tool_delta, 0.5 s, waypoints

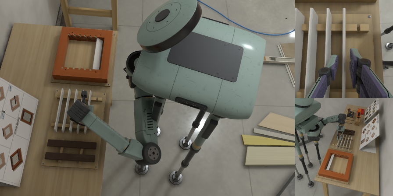R -184 1395 623, 2 91 43, 100 0 -5, 22. Base. Camera 1451, 6 89 45, 100 -7 0

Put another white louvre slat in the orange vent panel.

R497500507500500500478 B500500500
